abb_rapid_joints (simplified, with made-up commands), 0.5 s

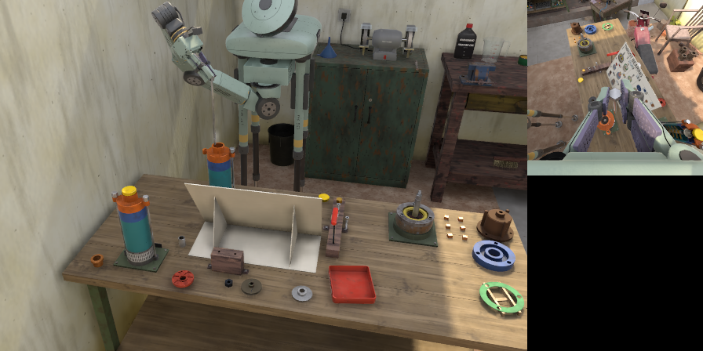R joints 62 119 -47 55 -43 109 -38, 681 -98 594, 24 67 -71, 94 -33 0, 18. Torso joints 618. Base. Camera 2136 407 1142, -83 -18 -53, -21 98 0
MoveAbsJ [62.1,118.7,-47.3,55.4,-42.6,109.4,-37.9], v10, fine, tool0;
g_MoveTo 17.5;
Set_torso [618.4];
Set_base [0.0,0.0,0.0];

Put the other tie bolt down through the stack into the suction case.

MoveAbsJ [63.9,118.2,-47.1,54.4,-43.1,113.3,-40.8], v80, fine, tool0;
g_MoveTo 7.8;
Set_base [-0.5,0.0,0.0];
